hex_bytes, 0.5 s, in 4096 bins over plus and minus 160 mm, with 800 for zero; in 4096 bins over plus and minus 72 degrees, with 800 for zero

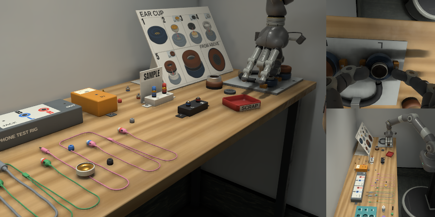R 370 284 1109, -2 100 -2, -65 -3 -76, 43, tips 0 -34 158, 30 125 157, 0 32 160, -30 125 157. Camera 326, 0 34 94, 100 0 0

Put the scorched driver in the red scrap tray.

7FD801809800800800CB880084A7FA8008008008007BD800800800800
